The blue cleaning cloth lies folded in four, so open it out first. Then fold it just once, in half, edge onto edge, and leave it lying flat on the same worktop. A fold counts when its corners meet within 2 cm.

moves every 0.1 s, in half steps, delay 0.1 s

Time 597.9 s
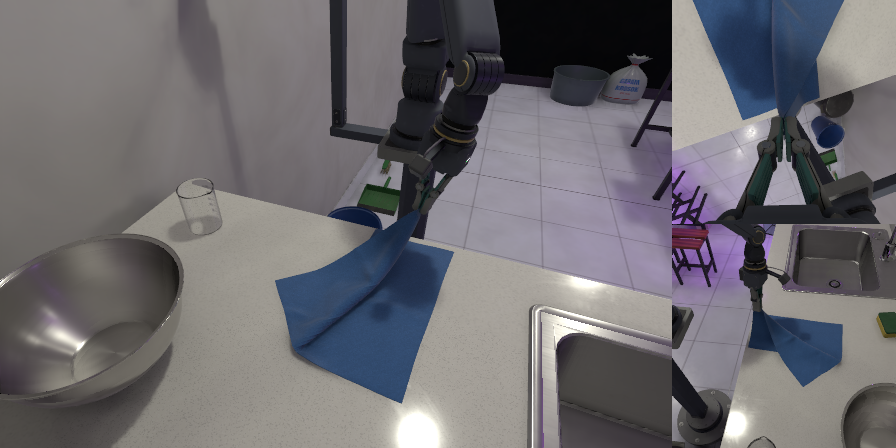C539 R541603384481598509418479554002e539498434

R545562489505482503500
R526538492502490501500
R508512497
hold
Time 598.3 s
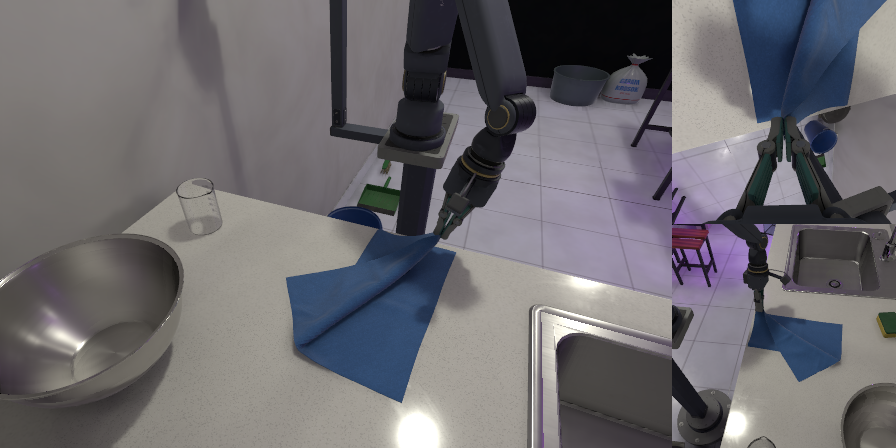C539 R548612383479597509415477547002e540502425

hold
hold
hold
R511522501504496502500
R523544502505494503500
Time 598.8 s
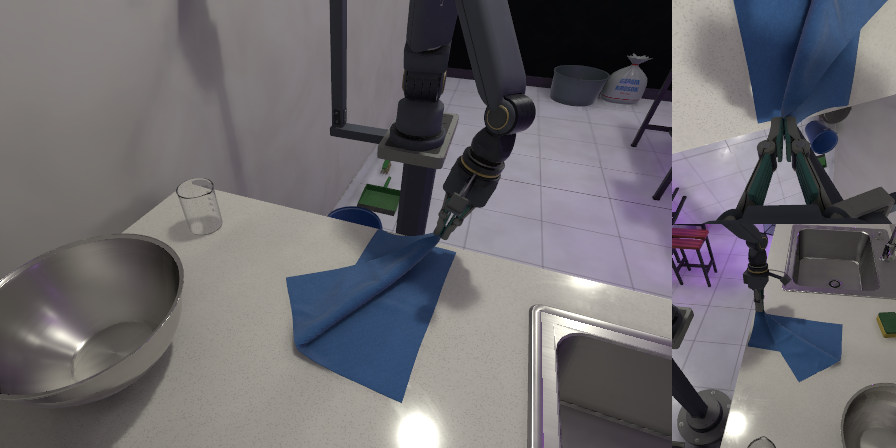C539 R548612383479597509415477546002e540503423

R525548503504494502500
R521538503502496501511
R511522501502498501500
hold
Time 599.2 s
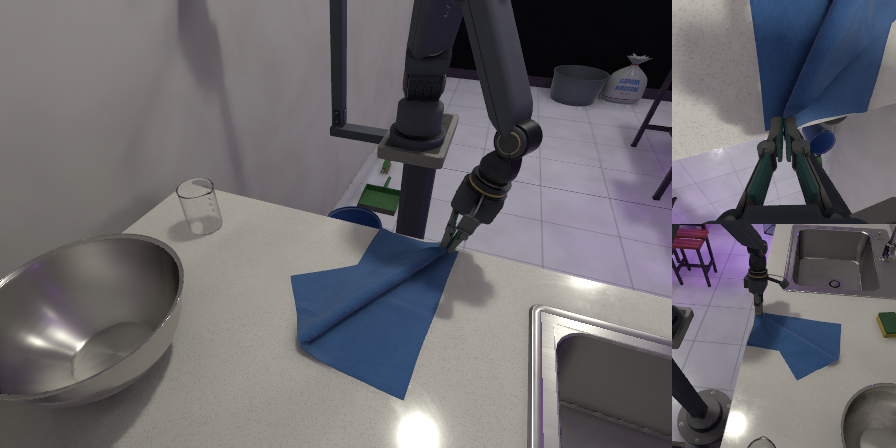C539 R552622383477597511413474543001e542508416

R500500500
hold
hold
R502498501
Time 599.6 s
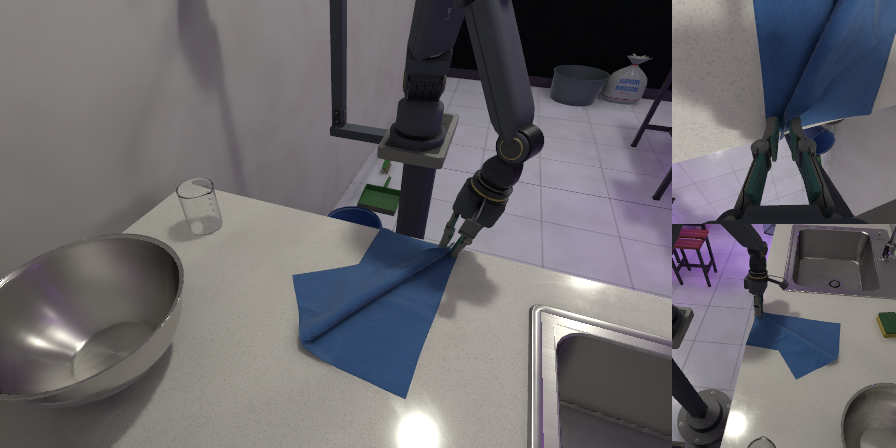C539 R552622383477597512413474542013e542508416

R505484498499498497500
R506470496496498494500
R498464499494500488500
R488468507493502483500
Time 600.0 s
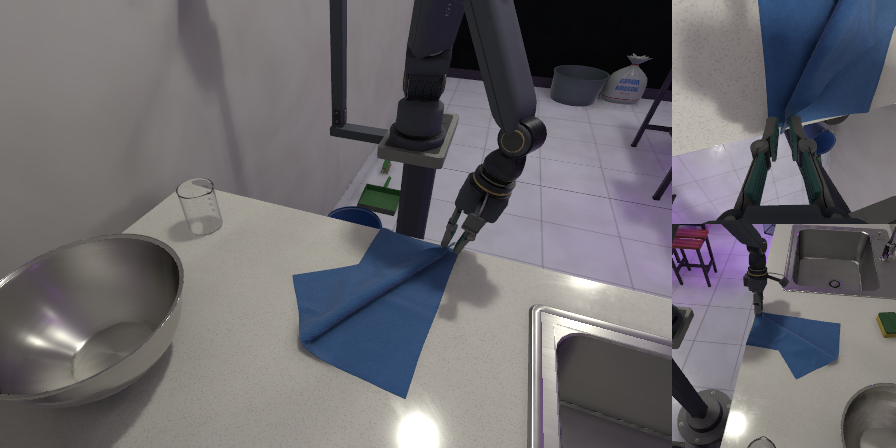C539 R553617383480598509412478542013e541504421

R468484516490500480500
R454502522489500477500
R460520519490500480500
R480532510491500482500
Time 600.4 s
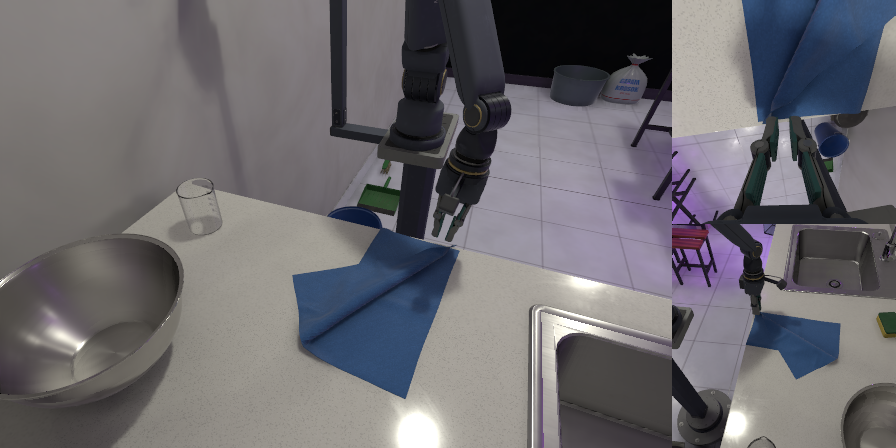C539 R546615387496600502410495544013e534500430

R491534505494500488500
R497530501498500495500e479516479
R500524500
R500516500500500500536
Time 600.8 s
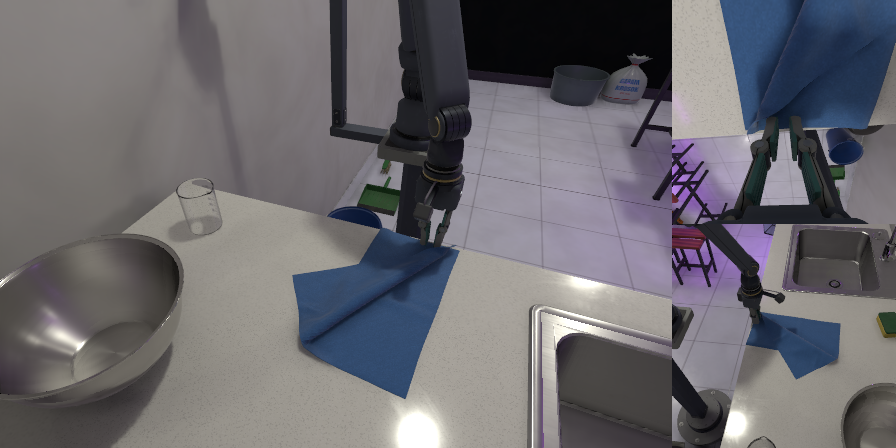C539 R544622387503600499410503543013e529503427

hold
hold
hold
hold
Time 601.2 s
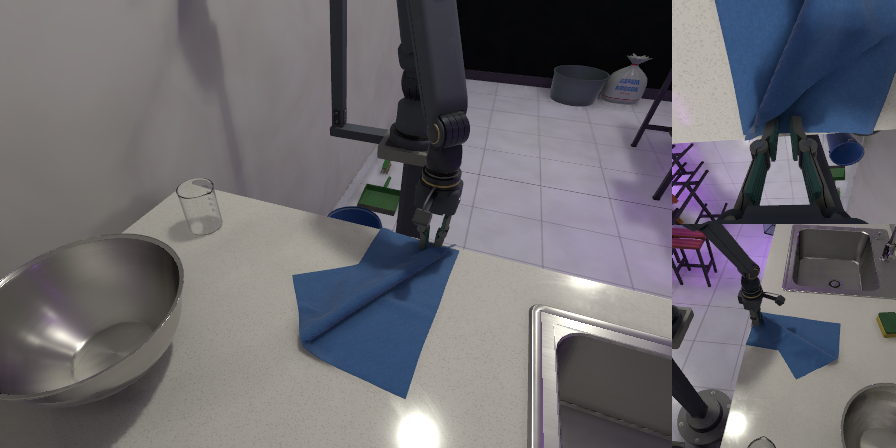C539 R544623387503600499410503543019e529504426

hold
hold
hold
R503500499
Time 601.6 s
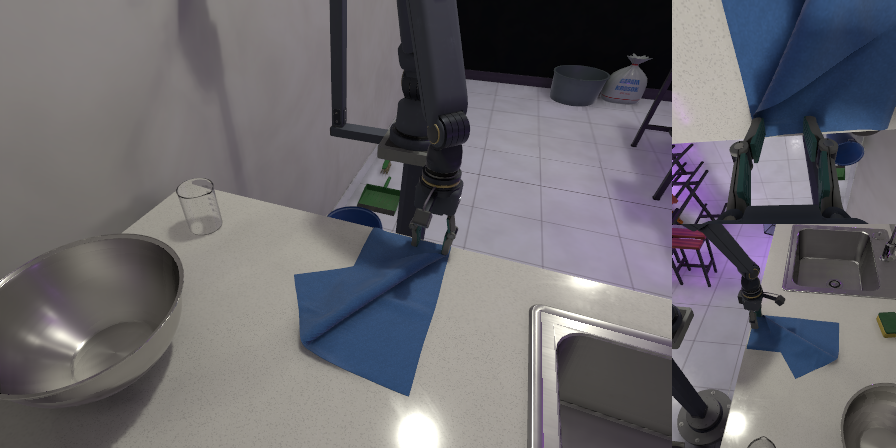C539 R544624387503600499410503543049e529504426

R506500496
R509500495
R512500494
R514502494
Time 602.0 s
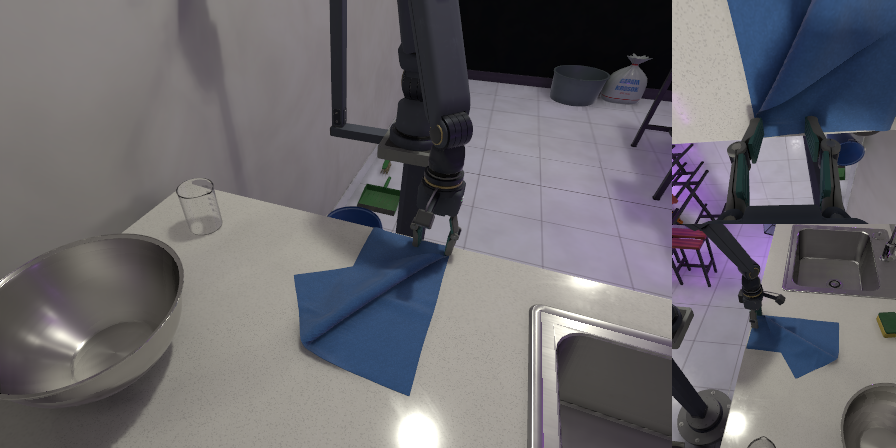C539 R546624387503600499410503543049e530504425

R514502494
R509502495
R506502496
hold
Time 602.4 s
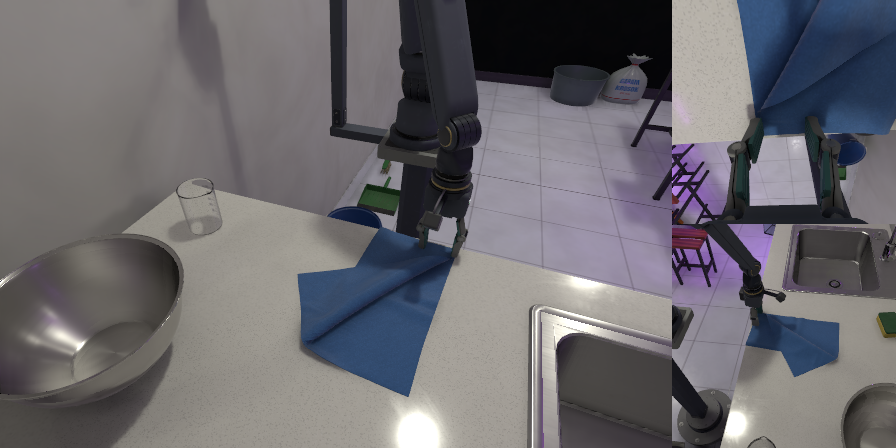C539 R548624386503600499410503543049e531504424

hold
hold
R496470500498502499490
R487440498500504500490
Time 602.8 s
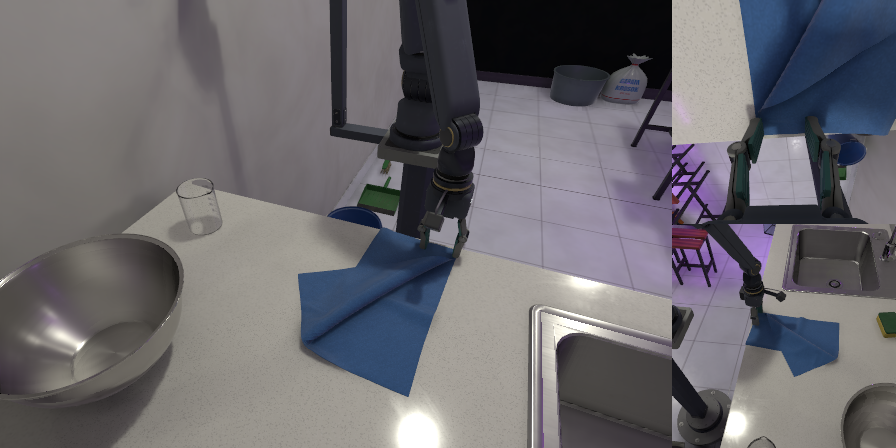C539 R548621385503600498410503544049e531503426

R462436491500516500477
R434446484503530499500
R419458479503536499500
R417470478502538501500
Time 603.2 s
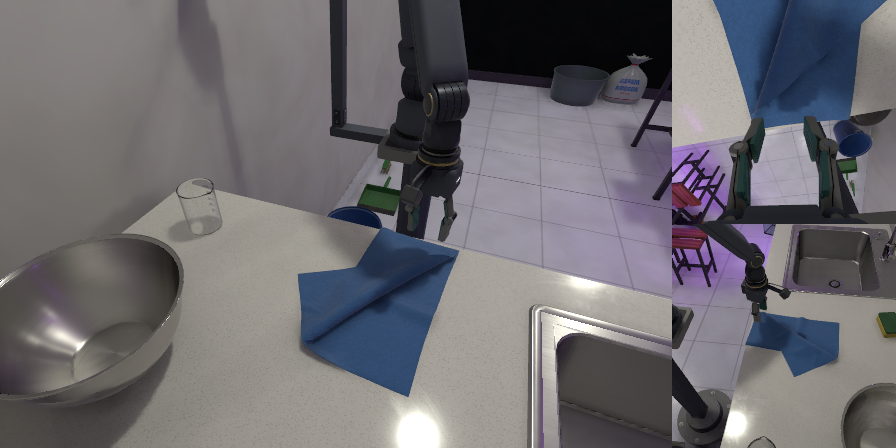C539 R536609382503600499420503560039e529499435

R417482478501538503500
R417488478501538503500
R417494478502538501500
R417500478502538501500
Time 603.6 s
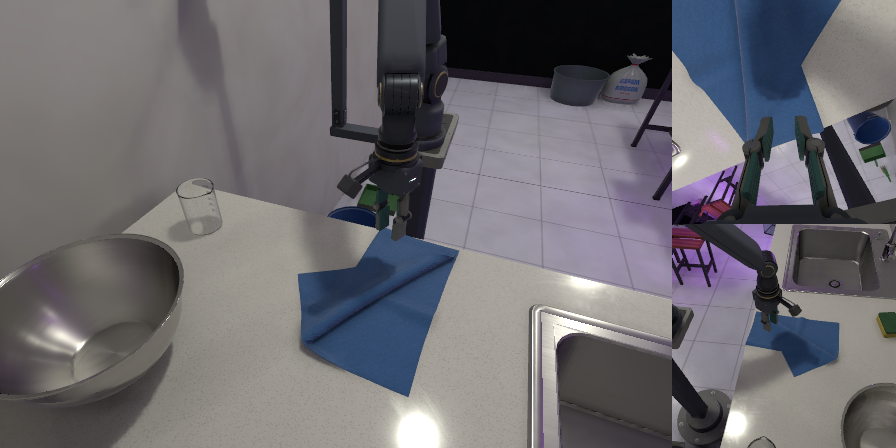C539 R518606377502600500440502580026e524501434

R417506478501536503500
R417510478501536503500e462522482
R416514480499538502500
R419518479499538502500
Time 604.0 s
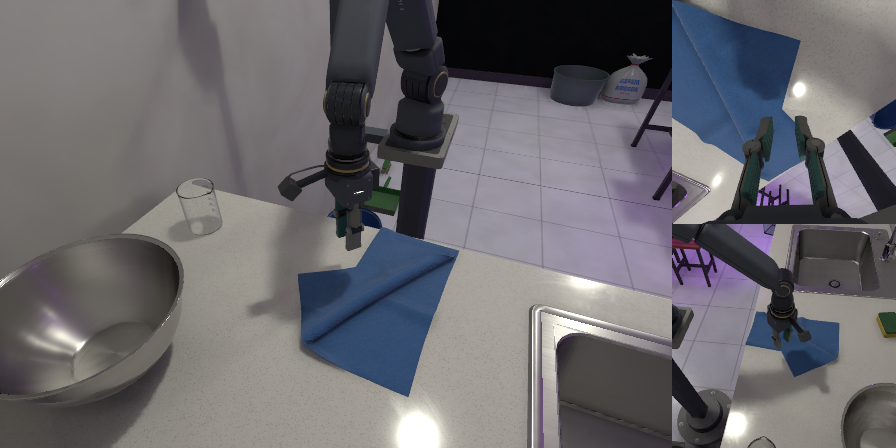C539 R499608373501600500465501594026e516506430

R423524481501534503500
R431526482501530503500
R459518489499520502500
R487506496
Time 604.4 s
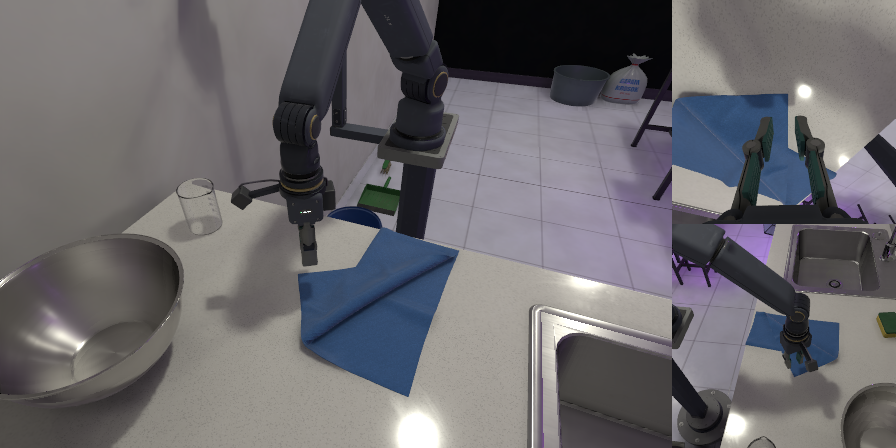C539 R486613369501600500487500599026e510513425

hold
hold
hold
R500516500
R500532500
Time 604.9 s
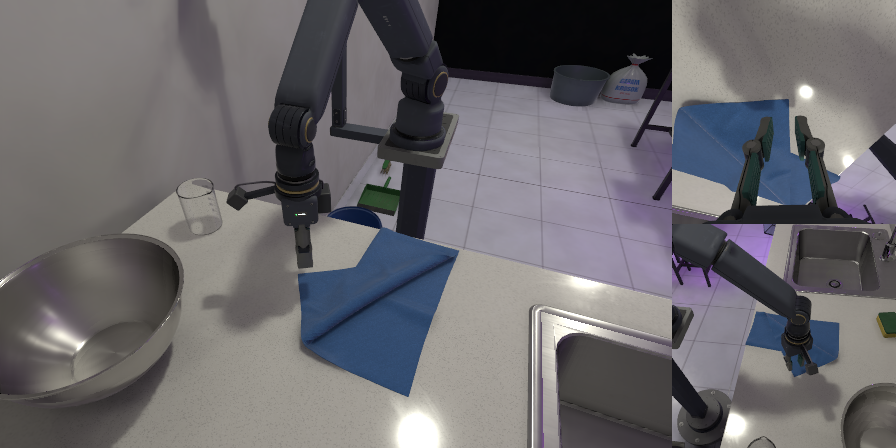C539 R485614369500600500487500599026e510513424

R500536500
R500532500
R500526500
R500520500
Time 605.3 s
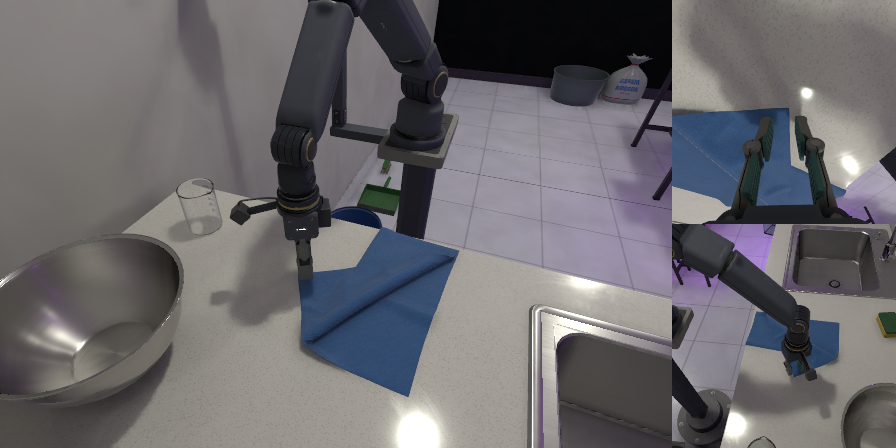C539 R485621369500600500487500599026e508516421

R500516500
R500514500
hold
hold
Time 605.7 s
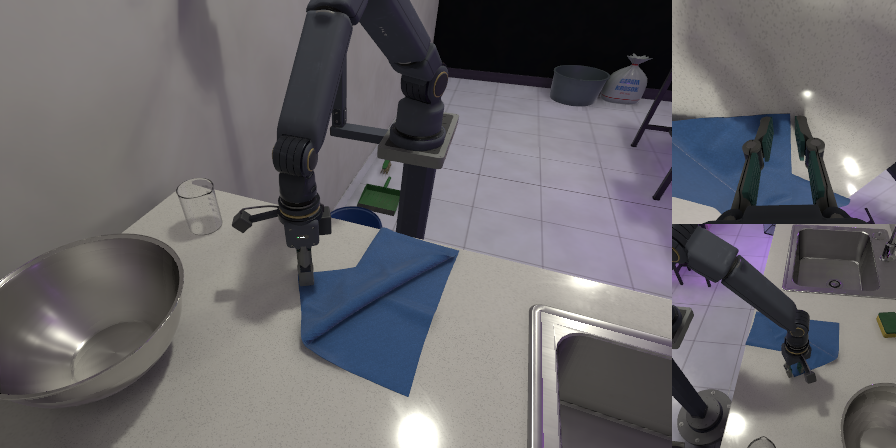C539 R485624369500600500487500599026e507517420

R499504502500500500474
hold
R500502500500500500500
hold
hold
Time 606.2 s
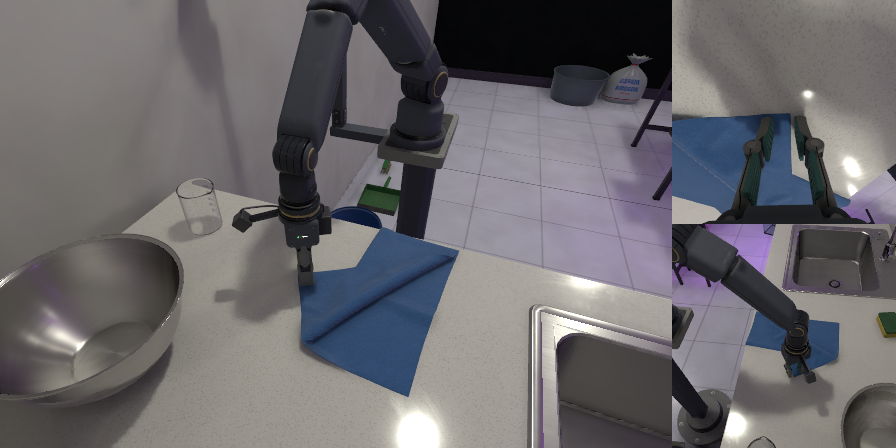C539 R485624369500600499487501599019e507517421

hold
R499502502
hold
hold
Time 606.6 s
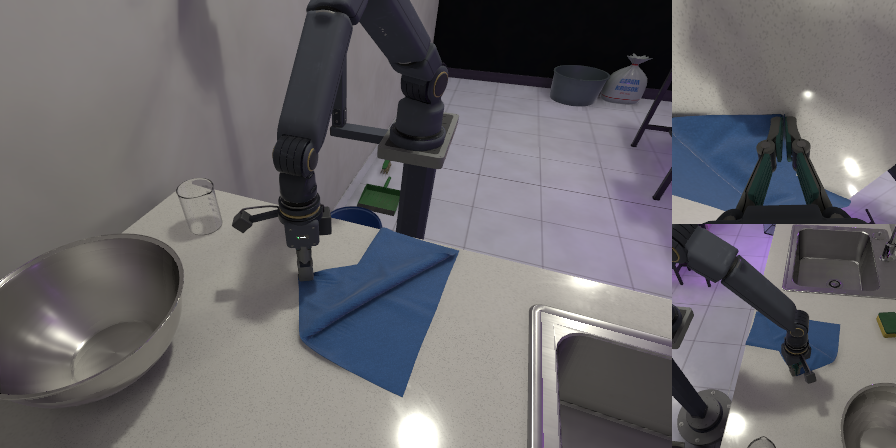C539 R485624369500600499487501599002e507517421

hold
hold
R500502496
R502502492
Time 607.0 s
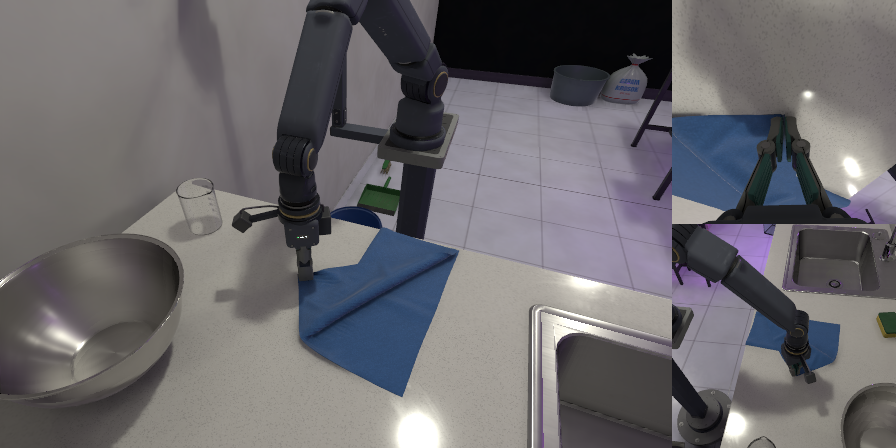C539 R485624369500600499487501599002e507517420

R503502490
R501502489
hold
hold
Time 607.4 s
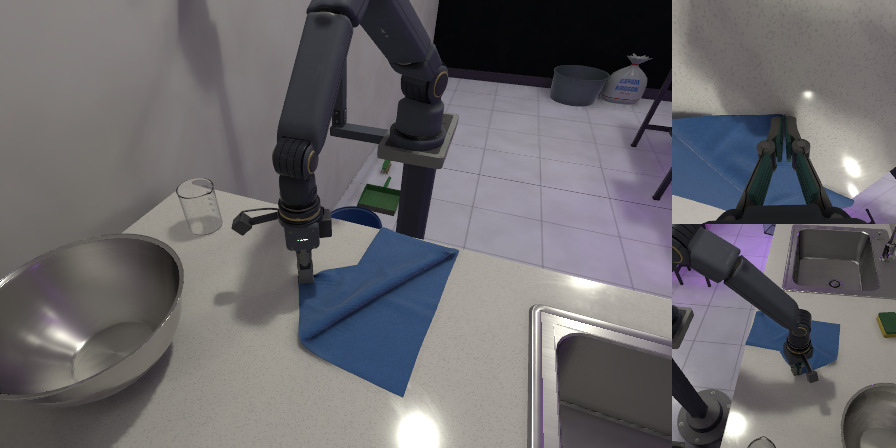C539 R485624367500600500487500599002e507518419

R501500498
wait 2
R506474492500496500500
R513446482499490502500
R524430469503482504500
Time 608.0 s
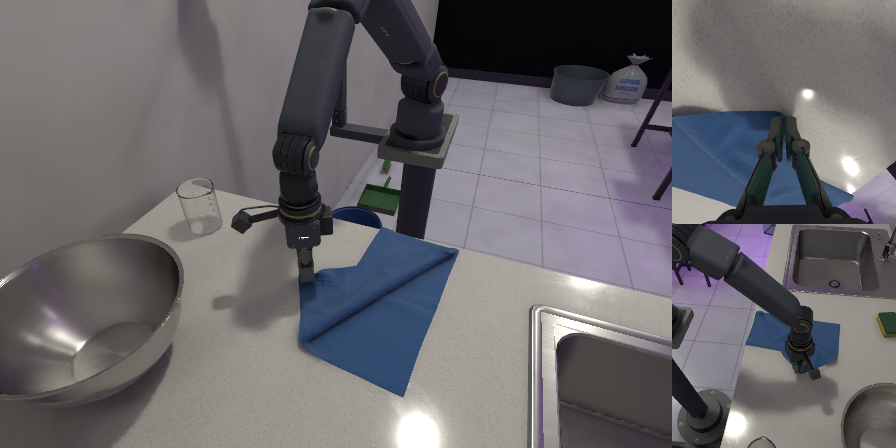C539 R487618365499600499483501599002e509516421

R534426457505474504500
R541436447505468504500e521496488
R544450441505466504500
R545464439505466504500
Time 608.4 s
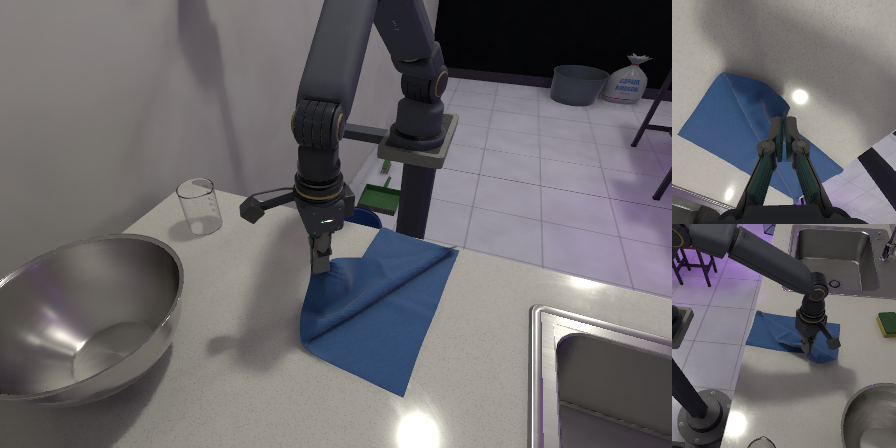C539 R495604354496600502462497592002e515515418

R546474440505464504500
R546486440505464504500
R547496438505464504500
R547508438505464504500
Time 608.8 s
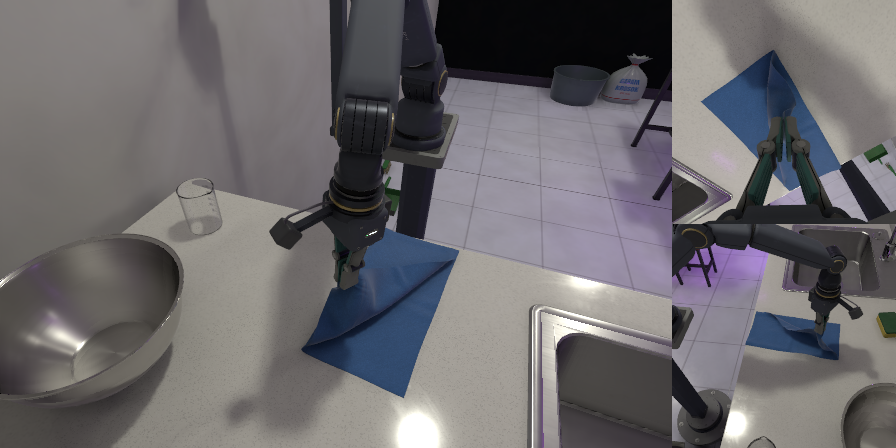C539 R505600341492600504439492578002e519520409

R545520439506464505500
R545530439507464503500
R544540441505466503500
R541550447505468503500
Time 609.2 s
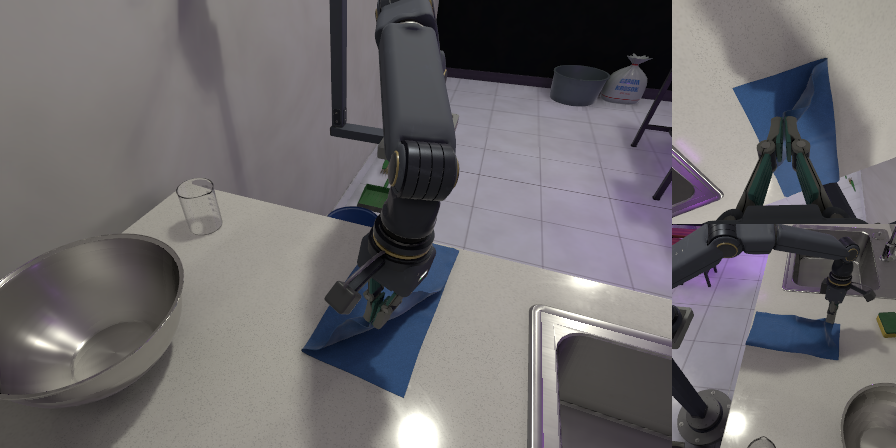C539 R515606327487599507420486559002e525534396

R534554457505474503500
R518536476502486501500
hold
hold
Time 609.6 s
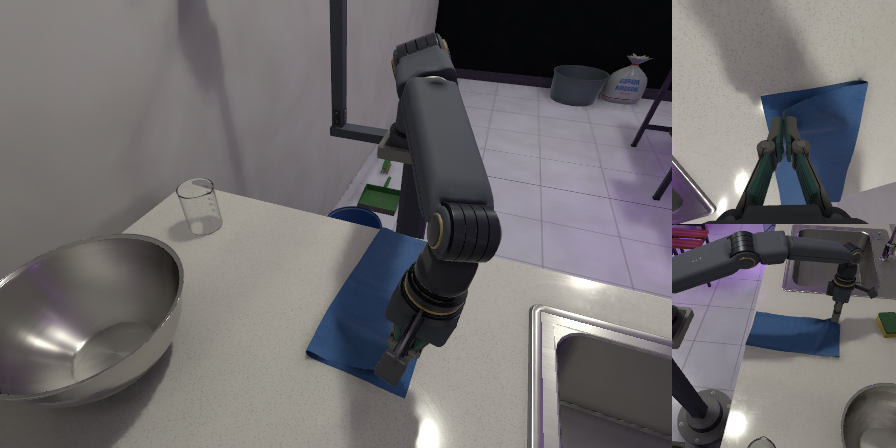C539 R520614321485599507414484548002e529543390

R500500500500500500500
hold
hold
R501516494499496502500
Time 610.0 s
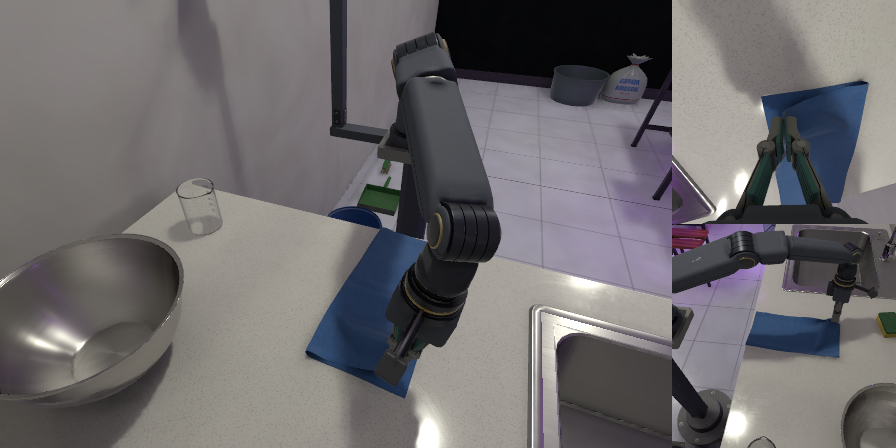C539 R520614321485599507414484548002e529543390

R502532487499494502500
R503536488499494502500
R503530490500494500511
R502516492
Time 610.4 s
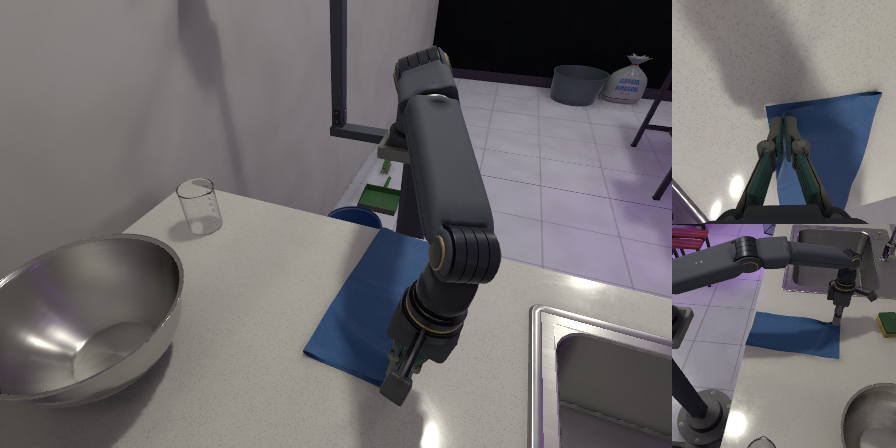C539 R520621319484599507412483544002e530549388

hold
R500500500
hold
hold
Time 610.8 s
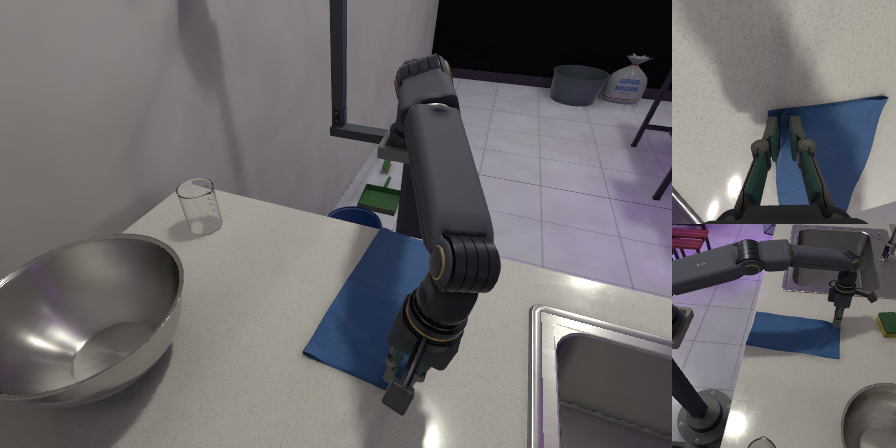C539 R521622319484599507412483544013e531550388

R502496501
R505484498
R506472496497500496500
R500466500495500491500
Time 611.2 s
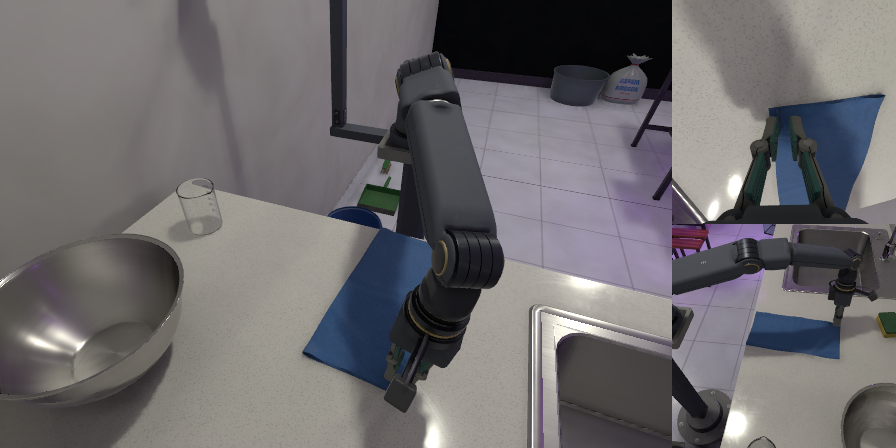C539 R521618318485599506412484544013e531548388

R488468506495500487500
R468482516494500484500
R454502522494500484500
R463520518494500486500e447492523
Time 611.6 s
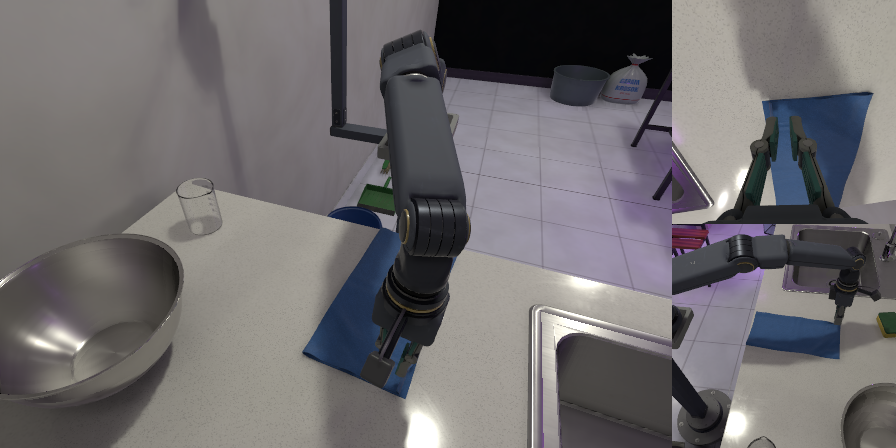C539 R515615321496600502410496544013e522542393

R480532510495500487500
R491536505497500492500
R497532501497500496500
R500524500
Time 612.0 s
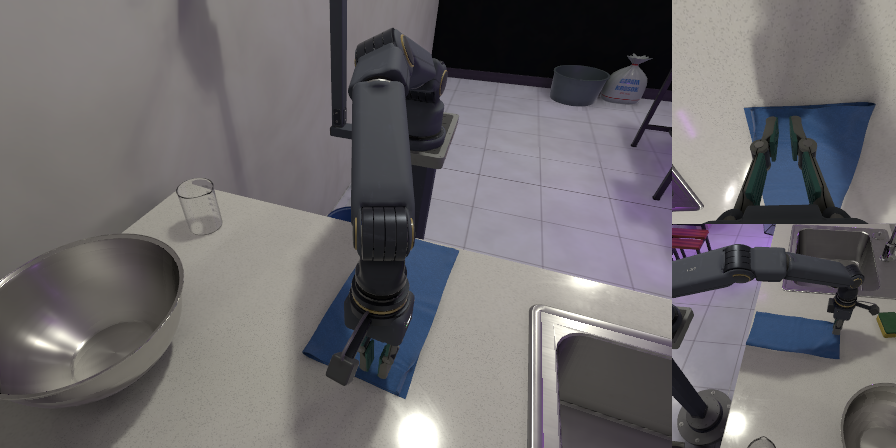C539 R513622323503600499410503544013e516544395

R500514500500500500536
R501506498
hold
hold
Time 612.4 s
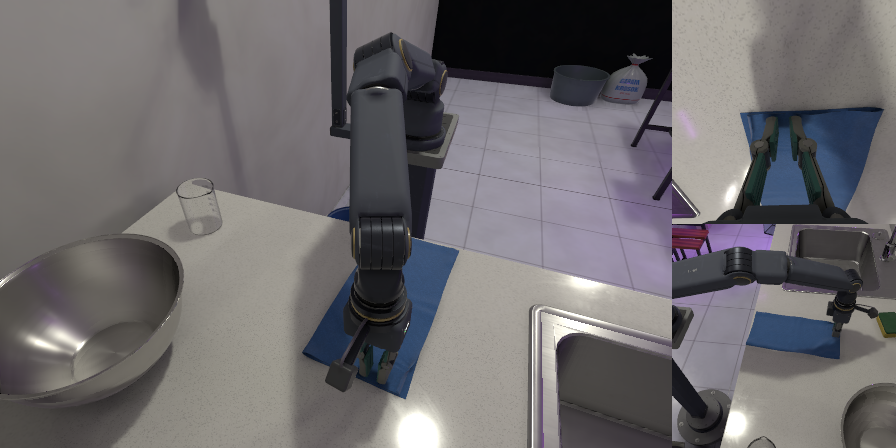C539 R513623322503600498410503544017e516544394

hold
hold
hold
hold
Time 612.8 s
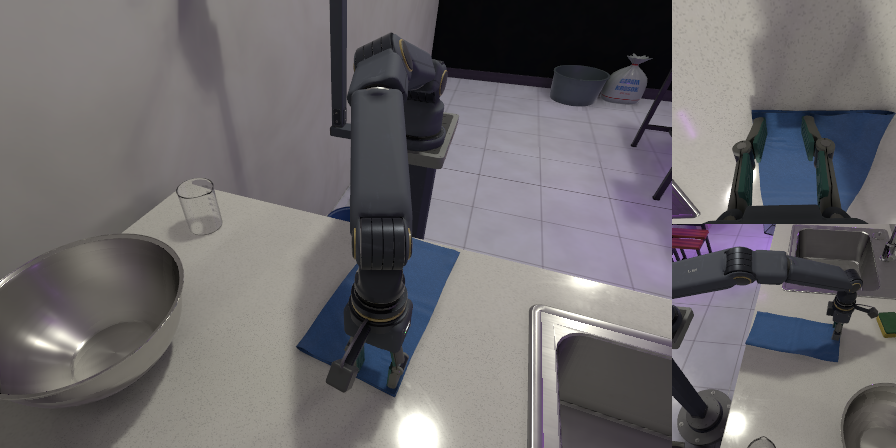C539 R513624322503600499410503544049e516545394

R502500501
R505500498
R511500496
R512500493
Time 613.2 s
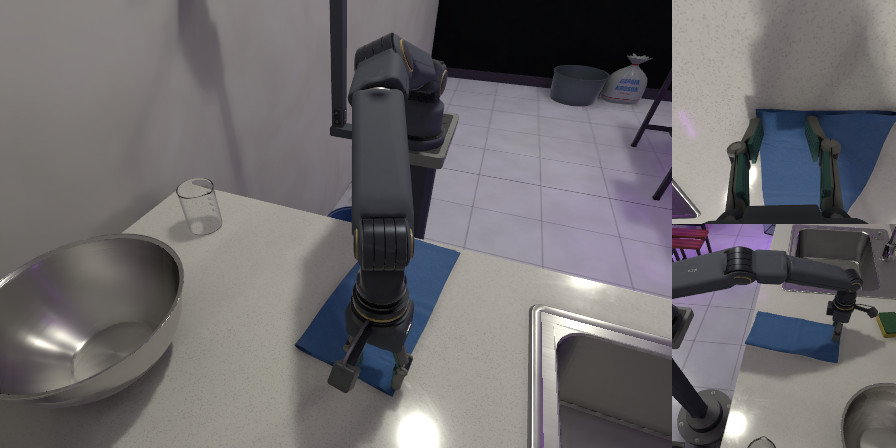C539 R514624322503600499410503544049e517545394

R512502493
R513502495
R512502494
R506502496
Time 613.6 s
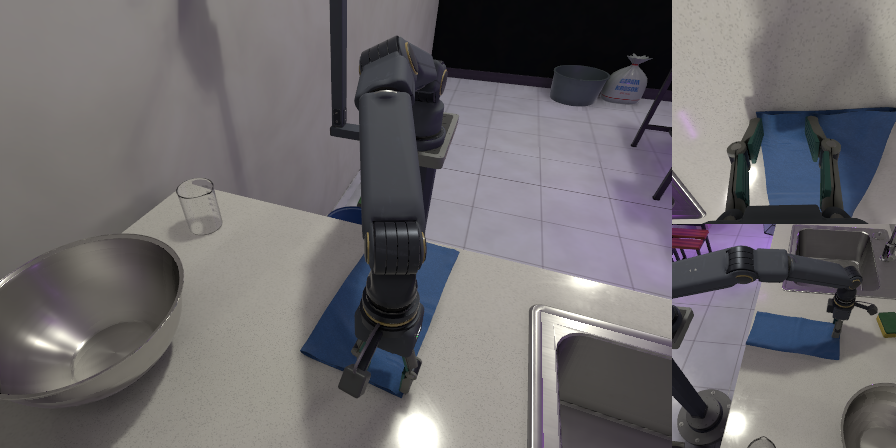C539 R516624321503600499410503544049e519545393

hold
hold
R499502493
R498502486
R497502483
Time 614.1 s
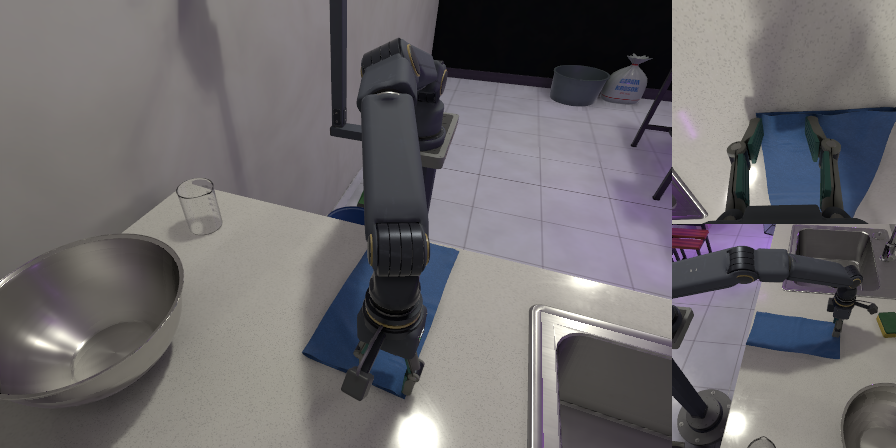C539 R516624320503600499410503544049e520548392

R497502483
R499502488
hold
hold
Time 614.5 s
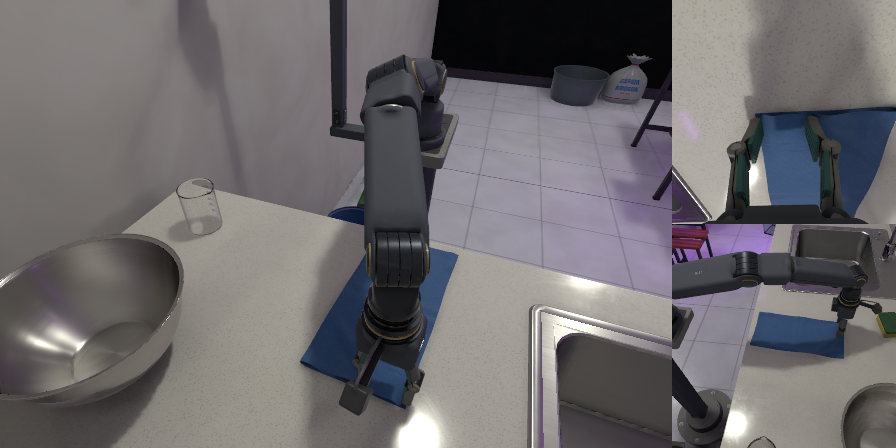C539 R516624317503600499410503544049e521551390

hold
R500474500499500497505
R500446504
R508428520500500500500
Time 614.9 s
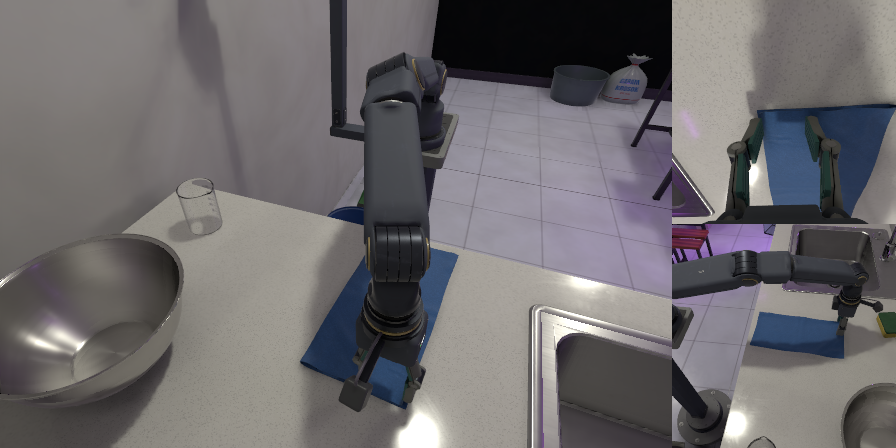C539 R516618317504600498410504544049e521548391

R522426537
R534434554
R541444566502500501500
R543452572
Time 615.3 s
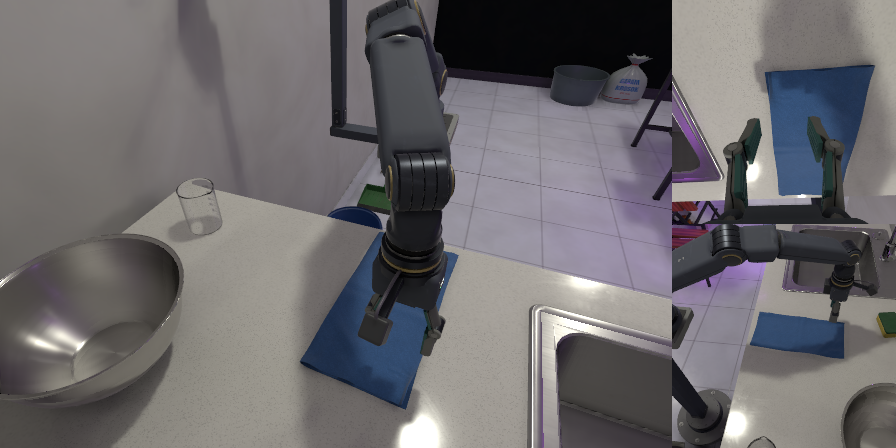C539 R523604328503600498410503544054e521528402

R547458573502500501506e509424560
R548462576e513432562
R548462576502500501500e519436562
R548464576e523442562
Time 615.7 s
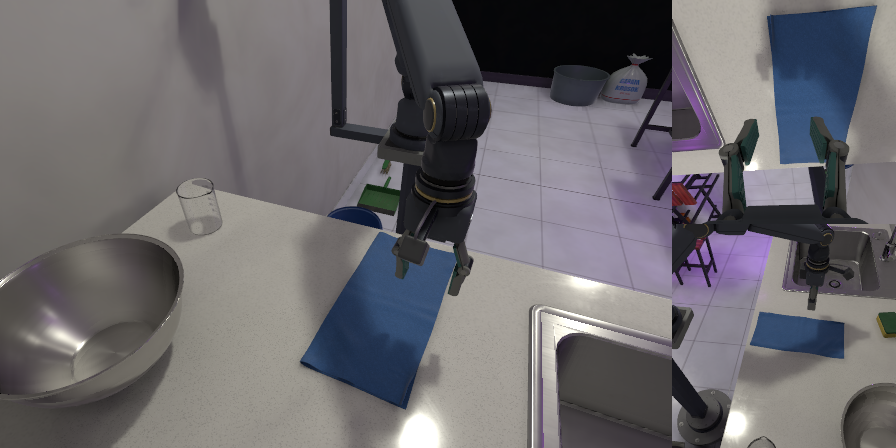C539 R533595345501600499410502544060e524512415

R549468579502500501500e528448562
R549472579
R550474577502500501500
R546480571
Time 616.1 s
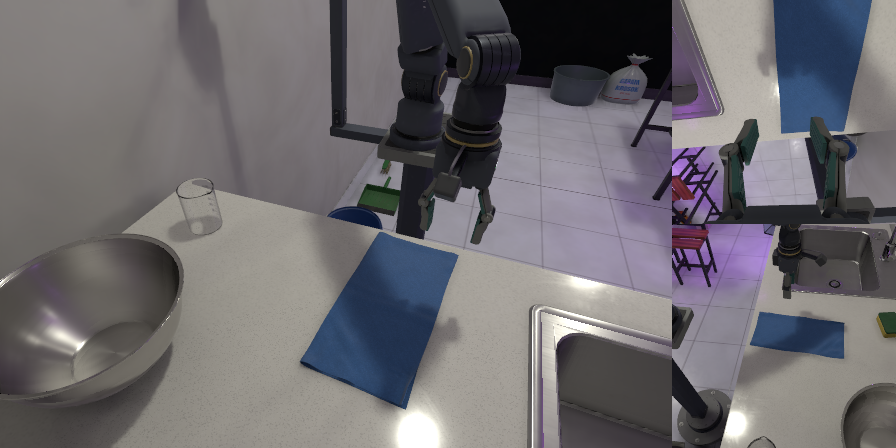C539 R544588362500600499410501545060e531501430

R538488560
R523494535
hold
hold
